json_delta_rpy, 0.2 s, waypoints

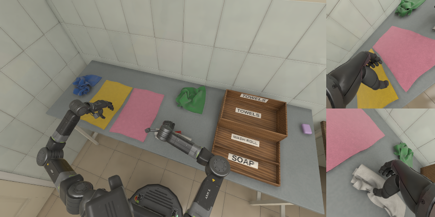R 527 27 40, -3 -1 -100, 98 20 -4, 53, tips 15 13 124, 21 81 125, 4 81 125, -13 82 122, -28 84 109. L 485 417 153, 0 0 -100, -98 21 0, 59, tips 15 -10 125, 21 -84 125, 4 -84 125, -13 -85 122, -28 -87 109. Base. Camera 140 -170 1010, 48 24 -84, 35 -94 -7

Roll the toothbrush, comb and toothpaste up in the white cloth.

{"right": {"position": {"x": 0.4, "y": -2.1, "z": 8.8}, "rotation": {"roll": 0.0, "pitch": -0.8, "yaw": 0.0}, "grip": 0.59, "thumb": {"thumb_x": 0.1, "thumb_y": -1.4, "thumb_z": 0.0}, "index": {"index_x": 0.0, "index_y": 2.0, "index_z": 0.0}, "middle": {"middle_x": 0.0, "middle_y": 3.0, "middle_z": 0.0}, "ring": {"ring_x": 0.0, "ring_y": 2.0, "ring_z": 0.0}, "little": {"little_x": 0.0, "little_y": 2.0, "little_z": 0.0}}, "left": {"position": {"x": 0.1, "y": 0.2, "z": -0.2}, "thumb": {"thumb_x": 0.1, "thumb_y": -0.2, "thumb_z": 0.0}, "index": {"index_x": 0.0, "index_y": 0.2, "index_z": 0.0}, "middle": {"middle_x": 0.0, "middle_y": 0.2, "middle_z": 0.0}, "ring": {"ring_x": 0.0, "ring_y": 0.2, "ring_z": 0.0}, "little": {"little_x": 0.1, "little_y": 0.0, "little_z": 0.0}}, "base": {"forward": 0.0, "left": -0.1, "turn_left": 0.0}}
